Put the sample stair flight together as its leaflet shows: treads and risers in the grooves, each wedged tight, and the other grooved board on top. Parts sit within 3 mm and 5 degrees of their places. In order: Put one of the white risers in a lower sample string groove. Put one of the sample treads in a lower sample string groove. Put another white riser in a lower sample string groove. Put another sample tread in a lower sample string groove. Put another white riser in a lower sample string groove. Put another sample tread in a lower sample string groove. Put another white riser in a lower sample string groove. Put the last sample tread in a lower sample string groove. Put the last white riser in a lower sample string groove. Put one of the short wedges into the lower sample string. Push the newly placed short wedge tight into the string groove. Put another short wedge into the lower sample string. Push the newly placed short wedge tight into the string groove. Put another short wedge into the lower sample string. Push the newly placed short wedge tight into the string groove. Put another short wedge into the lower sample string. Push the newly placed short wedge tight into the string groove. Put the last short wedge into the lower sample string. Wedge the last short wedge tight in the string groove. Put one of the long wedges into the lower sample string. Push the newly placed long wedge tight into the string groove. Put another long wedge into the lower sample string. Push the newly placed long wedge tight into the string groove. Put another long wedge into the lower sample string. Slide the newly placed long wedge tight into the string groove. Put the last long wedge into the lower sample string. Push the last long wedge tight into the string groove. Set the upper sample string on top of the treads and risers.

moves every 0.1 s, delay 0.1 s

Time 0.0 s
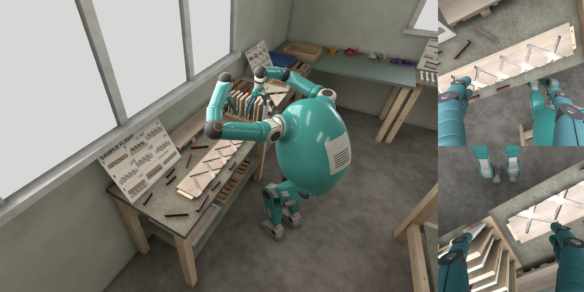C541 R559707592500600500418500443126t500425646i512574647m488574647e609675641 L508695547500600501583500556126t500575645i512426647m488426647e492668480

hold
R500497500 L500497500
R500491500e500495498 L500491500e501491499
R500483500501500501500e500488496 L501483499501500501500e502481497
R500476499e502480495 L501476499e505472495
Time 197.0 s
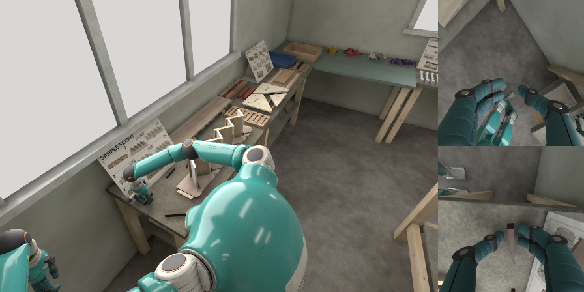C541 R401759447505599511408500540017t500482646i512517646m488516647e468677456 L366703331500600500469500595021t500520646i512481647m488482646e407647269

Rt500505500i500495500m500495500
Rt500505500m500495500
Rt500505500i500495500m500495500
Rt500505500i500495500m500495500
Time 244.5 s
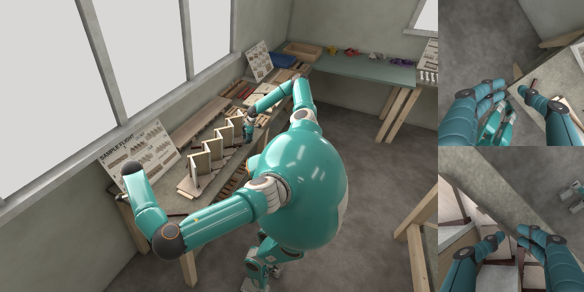C541 R542753564488598513528516405020t500481645i512518647m488518647e607649559 L425703395499600500469500595021t500520646i512481647m488482646e466647333

R492505498
R488501497
R485500495
R484500494
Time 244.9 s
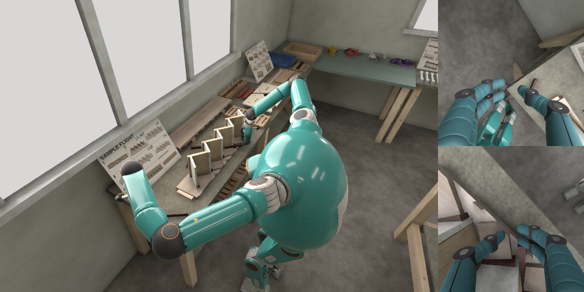C541 R537755562488598514528517406020t500481645i512518647m488518647e603651560 L425703395499600500469500595021t500520646i512481647m488482646e466647333

R483500495
R484501495
R488501496
R490500497
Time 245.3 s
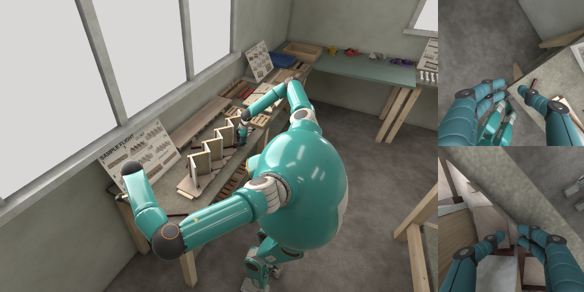C541 R531755560488598514528517406020t500481645i512518647m488518647e598653560 L425703395500600500469500595021t500520646i512481647m488482646e466647333

R492500497
R495501498
hold
hold
hold
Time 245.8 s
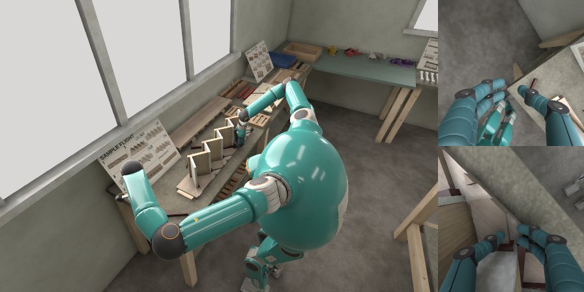C541 R529755559488598514528517406020t500481645i512518647m488518646e596654560 L425703395499600500469500595021t500520646i512481647m488482646e466647333

hold
hold
hold
hold
hold
hold
Rm500501501
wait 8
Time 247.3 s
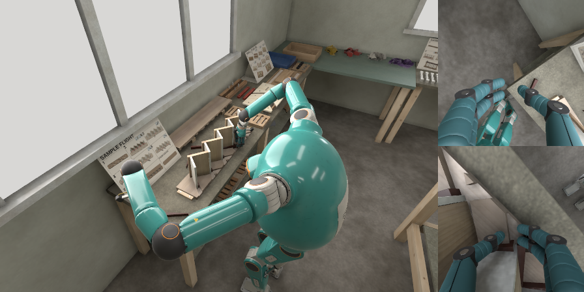C541 R529755559488598514528517406020t500481645i512518647m488518647e596654560 L425703395499600500469500595021t500520646i512481647m488482646e466647333

hold
hold
hold
hold
Rm500502500
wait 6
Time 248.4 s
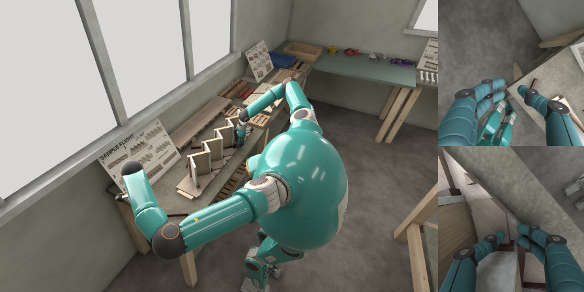C541 R529755560488598514528517406020t500481645i512518647m488518646e596654560 L425703395499600500469500595021t500520646i512481647m488482646e466647333

Rm500501501
hold
hold
hold
hold
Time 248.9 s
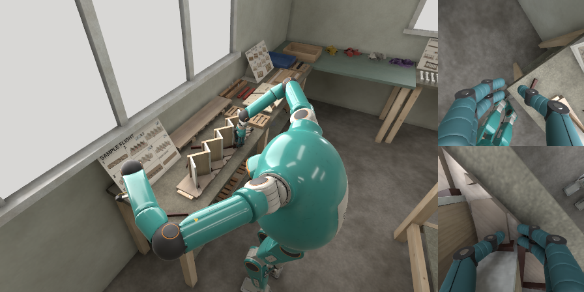C541 R529755559488598514528517406020t500481645i512518647m488518647e596654560 L425703395499600500469500595021t500520646i512481647m488482646e466647333

hold
hold
hold
hold
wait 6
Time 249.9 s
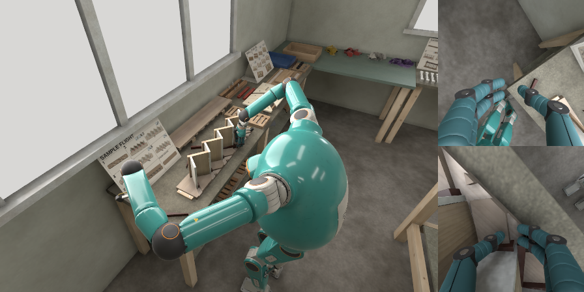C541 R529755559488598514528517406020t500481645i512518647m488518647e596654560 L425703395499600500469500595021t500520646i512481647m488482646e466647333

hold
hold
R505499502 L503501503500503498500t500502500i500498500m500498500
R513497504 L507502506501507497500
R519491506500501500500 L511502506501509496500m500498500
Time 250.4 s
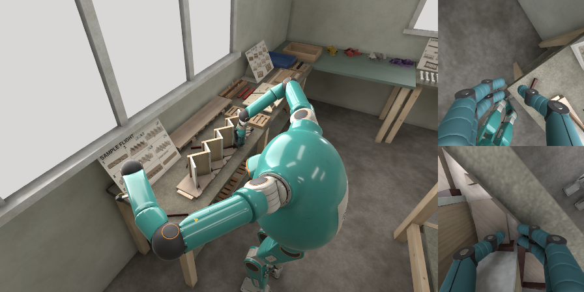C541 R530755560488598514528517406020t500481645i512518647m488519647e599653560 L426703396501600500472500596023t500521646i512481647m488481646e466647333

R519484506500502500500m500499500 L513504506501508496500
R512476504499505499500 L510512511501506497500
R505471501499509499500m500499499 L505521516501505498500
R499469500499511499500 L502525519500504498500
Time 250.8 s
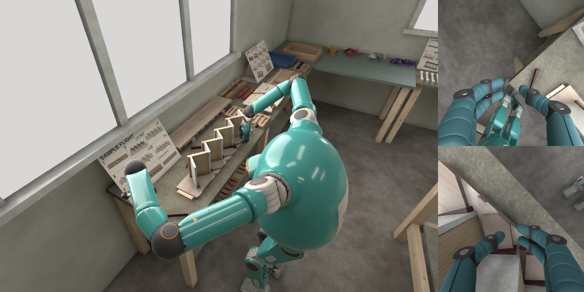C541 R537746562489598514523516404020t500481645i512518647m488518647e606647559 L431707400506600501483500599025t500522646i512480647m488480647e464650336

R496469500498512498500e501486498 L502525518500503498500
R495469500497513498500 L502525518500503499500
R495469499498513498500 L502525518500502499500
R495469499498512499500 L501524519501502499500
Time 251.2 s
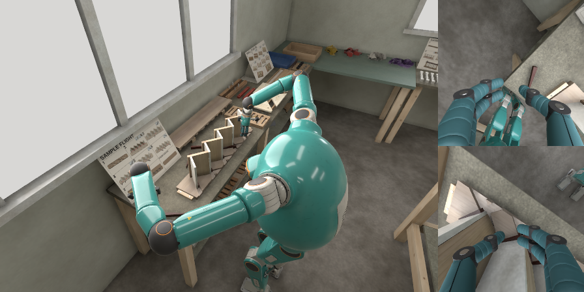C541 R535734562493599513507513401020t500481645i512518647m488518646e606643558 L432717408509600501488500599025t500522646i512480647m488480647e460656341

R494470500497513499500 L501525519501502499500
R494469501497514499500 L502526519500503500500
R494469500498513499500 L501525518500502500500
R493469502498514499500 L501525518500502499500
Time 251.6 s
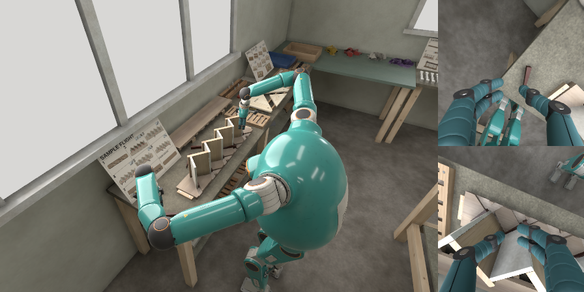C541 R533720562497599511487510401020t500481645i512518647m488518646e606639557 L432728416510599501491500600025t500522646i512480647m488480647e457663348

R493471503497514499500 L501525518500502499500
R492475507497515499500 L501525518500502500500
R491480511497515500500 L502525517500502500500
R494491511497514500500 L502524514500502499500
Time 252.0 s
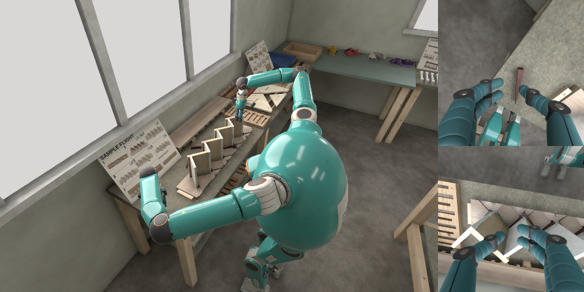C541 R529706564501600507463506408020t500481645i512518647m488518646e603637557 L433741425512599500494500600025t500522646i512480647m488480647e455672358

R498501510498514500500 L501521510
R500503504498515500500e497498500 L501513505
R501500498497515500500
R501497497498513500500
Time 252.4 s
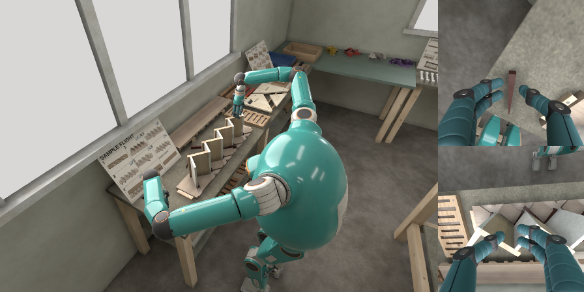C541 R528705567502600502443503418020t500481645i512518647m488518646e601636557 L433748429513599500496501600025t500522646i512480647m488480647e455676362

R500497498498510501500
R499498499499505501500
hold
R500500500
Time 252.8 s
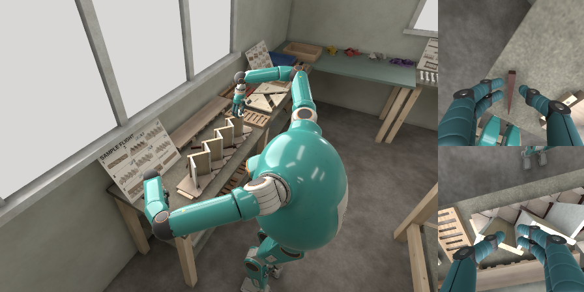C541 R528704566501600500433501426020t500481645i512518647m488518646e602636557 L433748429512599500496500600025t500522646i512480647m488480647e455676362

hold
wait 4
L501509500
L502518501501501501500
L503520501
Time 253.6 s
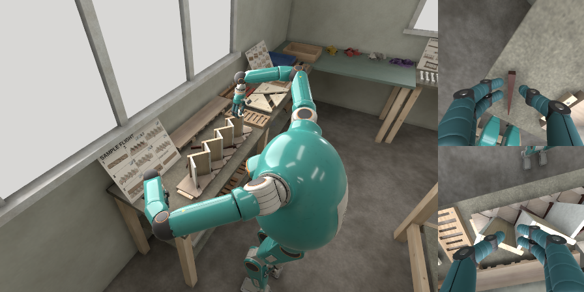C541 R529704566501600500433501425020t500481645i512518647m488518646e602636557 L433751429512599500496500600025t500522646i512480647m488480647e455678362

L502516500500500500500
L501509500
L500503500
hold
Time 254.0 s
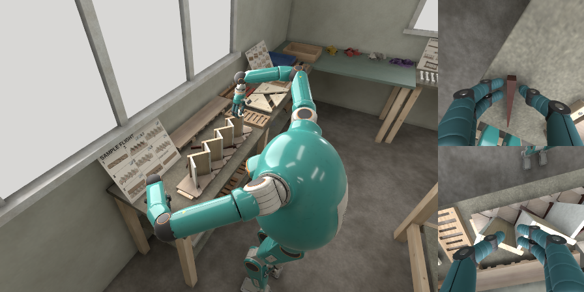C541 R529704566501600500433501425020t500481645i512518647m488518646e602636557 L434757429512599501496500600025t500522646i512480647m488480647e456680363

hold
Lt500495500i500505500m500504500
Lt500494500i500506500m500505500
Lt500494500
Lt500494500i500506500m500505500
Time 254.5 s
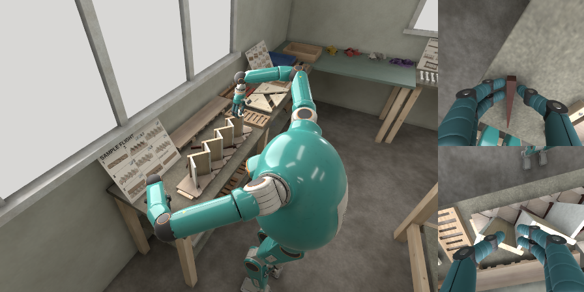C541 R529704566501600500433501425020t500481645i512518647m488518646e602636557 L434757429512599501496500600016t500517646i512484647m488484647e456680362

Lt500494500i500506500m500505500
Lt500494500i500506500m500505500
Lt500498499i500502499m500501500
Lt500489495i500509496m500507497
Lt500480489i500516492m500514493
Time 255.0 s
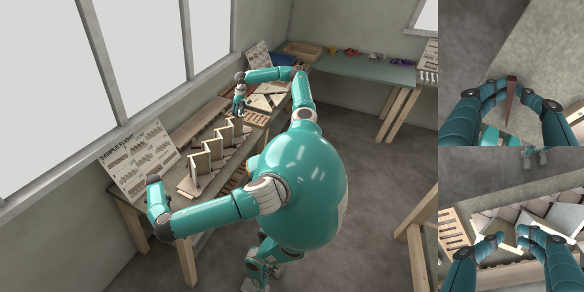C541 R529704566501600500433501425020t500481645i512518647m488518646e602636557 L434757429512599501496500600011t500514647i512487648m488486647e456680362

Lt500474485i500521490m500519491
Lt500475486
L500498500
L500489500m500519491
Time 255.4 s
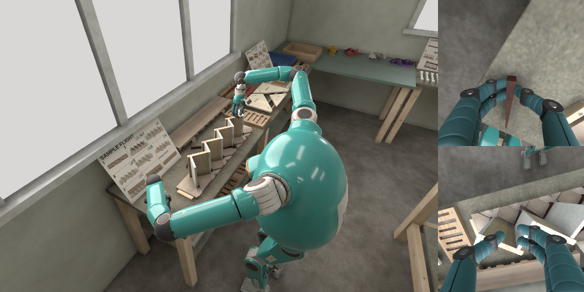C541 R529704566501600500433501425020t500481645i512518647m488518646e602636557 L434757429512599501496500600007t500512645i512487647m488487646e456680362

L500482500
L500495499500505500500
L501512498500510500500
L501514497500514499500
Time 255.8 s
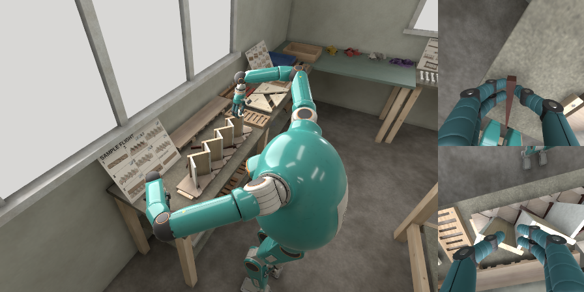C541 R529704566501600500433501425020t500481645i512518647m488518646e602636557 L434753429512599500499500600007t500512645i512487647m488487646e455678362

L499506498499517500500
L499501498499518500500
L500499498500518500500
L501498498500518500500
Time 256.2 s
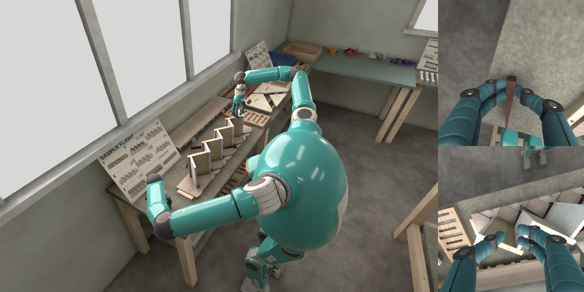C541 R529704566501600500433501425020t500481645i512518647m488518646e602636557 L434756428512599496527501596007t500512645i512487647m488487646e455679363

L502498497499518500500
L503498496499518500500
L505498496500518500500
L506498495500519500500
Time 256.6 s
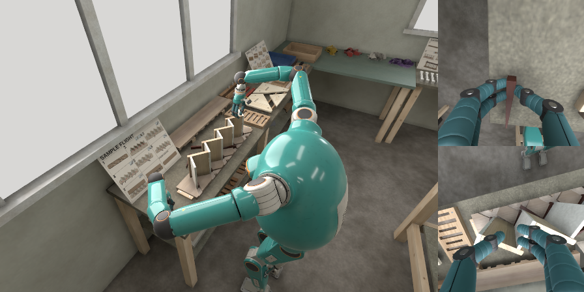C541 R529704566501600500433501425020t500481645i512518647m488518646e602636557 L435756426510599493549501587007t500512645i512487647m488487646e455678363

L507499495499519500500
L508499495499518500500
L508499494500518500500
L509499493500518500500
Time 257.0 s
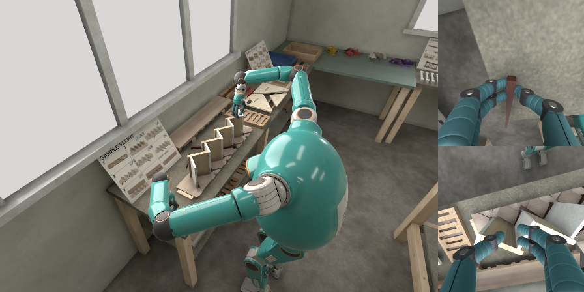C541 R529704566501600500433501425020t500481645i512518647m488518646e602636557 L438755424506599489575502567007t500512645i512487647m488487646e455676361

L510499494500518500500
L511499495500518500500
L512499497500518500500
L514499502500518500500e499495500
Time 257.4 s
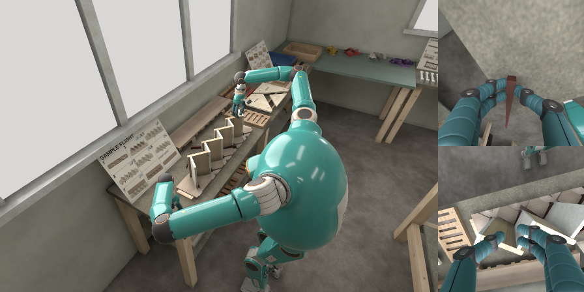C541 R529704566501600500433501425020t500481645i512518647m488518646e602636557 L442755421503599488589503546007t500512645i512487647m488487646e455675358

L516499506500518500500
L517497510500518500500
L519498513500518500500
L520497517500519501500
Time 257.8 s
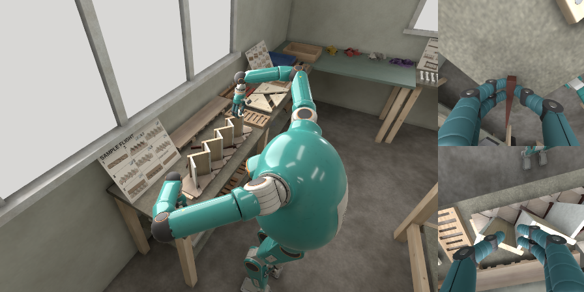C541 R529704566501600500433501425020t500481645i512518647m488518646e602636557 L450754424499599488599503516007t500512645i512487647m488487646e455674361

L519497518500517501500
L512498511500510500500
L504500503
hold
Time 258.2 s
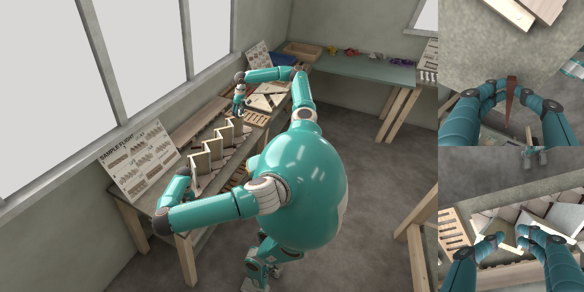C541 R529704566501600500433501425020t500481645i512518647m488518646e602636557 L457753430495599489600505496007t500512645i512487647m488487646e454675365

hold
L509498510500508500500
L518497521500515500500
L521496525500516501500
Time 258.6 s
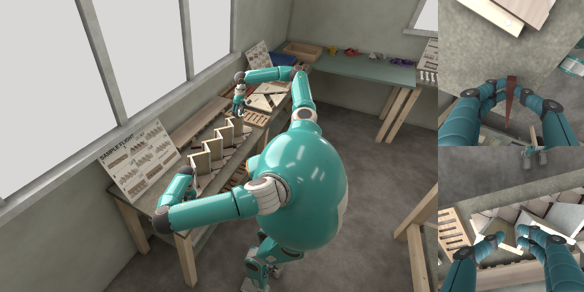C541 R528704566501600500433501425020t500481645i512518647m488518646e602636557 L459753433494599489599504488007t500512645i512487647m488487646e454675366

L521497524500516501500
L521497525500516500500
L520497525500515500500t500477488i500521490
L519496526500514501500
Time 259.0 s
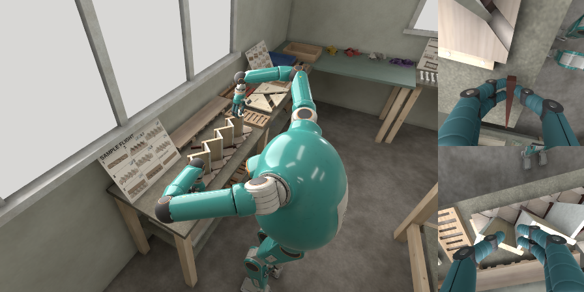C541 R529704566501600500433501425020t500481645i512518647m488518646e602636557 L469751444491599491593505464007t500512645i512487647m488487646e453677378

L520496526500514500500
L520497526501513500500
L520497526501513500500
L519496526500513500500
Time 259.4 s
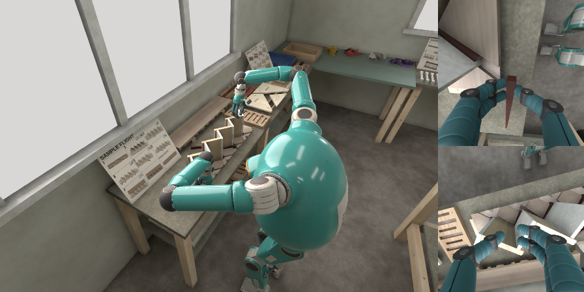C541 R529704566501600500433501425020t500481645i512518647m488518646e602636557 L479750457488599494582506443007t500512645i512487647m488487646e455678394

L519496526500513500500
L519497526501512501500
L519497526501512501500
L518497526500512500500
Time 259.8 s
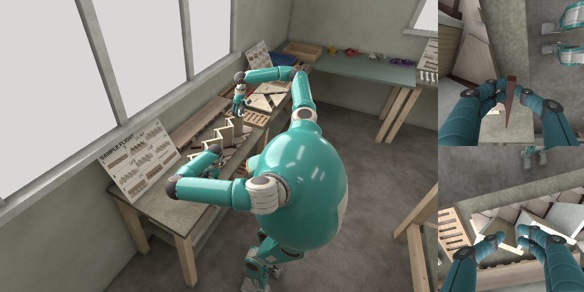C541 R529704566501600500433501425020t500481645i512518647m488518646e602636557 L487748469486599497570507429007t500512645i512487647m488487646e459678406

L519497526500512500500
L519497526501512500500
L518497527501512500500
L517497527501512500500
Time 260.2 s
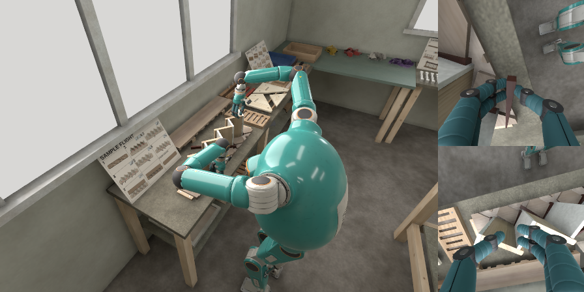C541 R529704566501600500433501425020t500481645i512518647m488518646e602636557 L494747479486599499557507418007t500512645i512487647m488487646e463678415

L518497527501512500500
L517498527500512500500
L515499527500512500500
L510502524501511500500
